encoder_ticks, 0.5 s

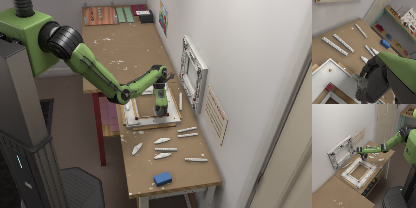R joints 21 24 70 -112 121, 438 -428 93, 5 18 -98, -70 -69 -16, 37, tips 15 20 124, 24 71 125, 6 73 125, -10 43 56. Torso joints 840. Base. Camera -656 -994 1171, 67 37 -64, 50 -86 3
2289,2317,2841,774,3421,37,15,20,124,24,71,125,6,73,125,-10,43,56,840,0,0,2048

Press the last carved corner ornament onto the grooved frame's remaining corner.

2229,2349,2924,868,3228,22,17,38,120,23,63,123,6,64,122,-10,43,56,840,0,0,2048
